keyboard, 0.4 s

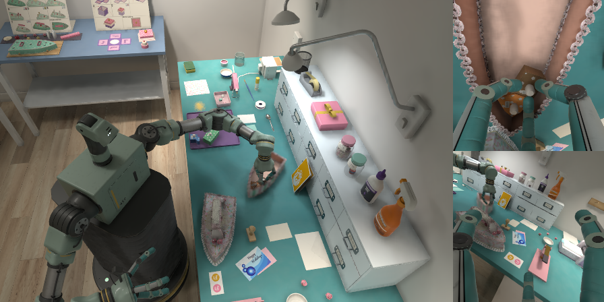R -178 1029 353, 88 7 48, 47 12 -88, 142, tips 0 -82 147, 71 41 147, -71 41 147. L 225 1252 896, 8 99 -10, 99 -6 14, 23, tips 0 20 146, 17 -10 146, -17 -10 146. Base. Camera 1304, 3 76 65, 100 -3 0

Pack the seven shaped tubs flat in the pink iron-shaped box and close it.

L> r36 w1 i2 j2 index 1 0 0
